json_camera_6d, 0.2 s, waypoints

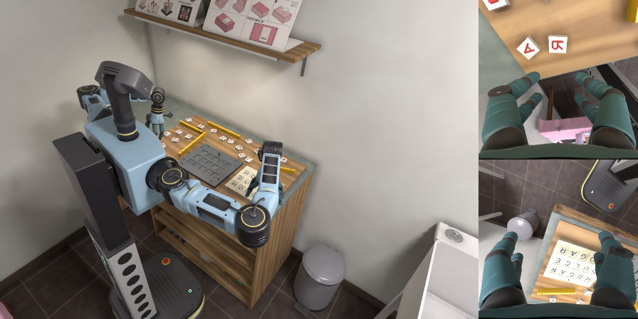R 100 139 1101, -5 77 64, -96 -21 18, 112, tips 19 -66 131, 19 66 131, -19 66 131, -19 -66 131. L -447 -127 1468, -25 83 49, 58 54 -61, 49, tips 19 31 131, 19 -34 131, -19 -34 131, -19 34 132. Base. Camera 967, 5 -77 -64
{"right": {"position": [0.100, 0.139, 1.101], "rotation": [-0.271, 0.601, -0.751, -0.961, -0.212, 0.177], "gripper": 0.112, "thumb": [0.019, -0.066, 0.131], "index": [0.019, 0.066, 0.131], "middle": [-0.019, 0.066, 0.131], "ring": [-0.019, -0.066, 0.131]}, "left": {"position": [-0.447, -0.127, 1.468], "rotation": [0.773, -0.134, 0.620, 0.583, 0.535, -0.611], "gripper": 0.049, "thumb": [0.019, 0.031, 0.131], "index": [0.019, -0.034, 0.131], "middle": [-0.019, -0.034, 0.131], "ring": [-0.019, 0.034, 0.132]}, "base": [0.000, 0.000, 0.000]}

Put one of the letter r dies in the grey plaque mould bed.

{"right": {"position": [0.100, 0.140, 1.101], "rotation": [-0.271, 0.602, -0.751, -0.961, -0.213, 0.176], "gripper": 0.112, "thumb": [0.019, -0.066, 0.131], "index": [0.019, 0.066, 0.131], "middle": [-0.019, 0.066, 0.131], "ring": [-0.019, -0.066, 0.131]}, "left": {"position": [-0.433, -0.110, 1.497], "rotation": [0.777, -0.091, 0.622, 0.560, 0.551, -0.619], "gripper": 0.042, "thumb": [0.019, 0.027, 0.131], "index": [0.019, -0.029, 0.132], "middle": [-0.019, -0.029, 0.132], "ring": [-0.019, 0.029, 0.132]}, "base": [0.000, 0.000, 0.000]}
